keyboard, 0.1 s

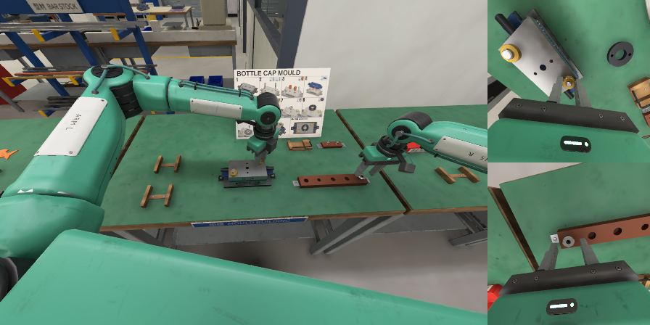R 451 488 358, 1 100 0, -100 1 -5, 46. L 63 459 401, 0 100 1, 69 0 72, 24. Camera 543, 0 77 64, 100 0 0

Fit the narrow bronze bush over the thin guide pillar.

L> f2 q9 x24
